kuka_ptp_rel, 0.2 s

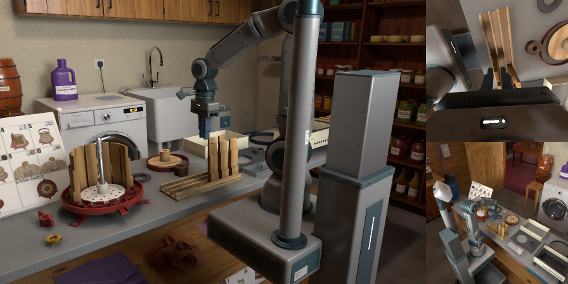R joints -23 -6 -9 128 -1 57 -70, 365 75 954, 0 0 -100, 100 -9 0, 16. Torso joints 402. Base. Camera -539 772 1265, 74 -61 -28, -63 -78 1

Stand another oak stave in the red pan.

PTP_REL {A1 1.24, A2 -0.88, A3 -2.13, A4 1.73, A5 -0.59, A6 -0.81, A7 -7.05}
